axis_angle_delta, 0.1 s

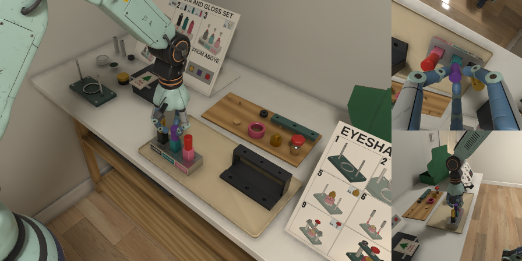R 466 56 122, 0 0 -100, -5 100 0, 27, tips 0 -21 146, 18 10 147, -19 11 147. Base. Camera 50 -519 766, 48 55 -68, 76 -65 0

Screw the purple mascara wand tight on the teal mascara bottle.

position: 0.0 0.0 0.0; rotation: 0.00 0.00 1.00 26.5; gripper: 2.6; thumb: 0.0 0.0 0.0; index: 0.0 0.0 0.0; middle: 0.1 -0.1 0.0
base: 0.0 0.0 0.0
